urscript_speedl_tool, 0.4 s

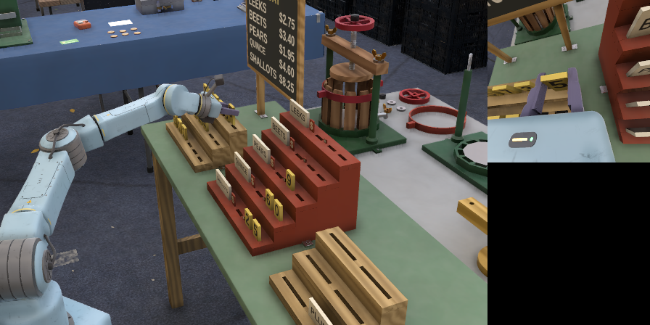R -49 712 1605, 86 37 35, 37 0 -93, 33. Base. Camera 893, -1 48 88, 100 3 0

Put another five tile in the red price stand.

speedl(in_tool([-0.012, 0.227, -0.045, 0.00, 0.00, 0.00]), a=5)
rq_move(255)
set_base([0.000, 0.000, 0.000])
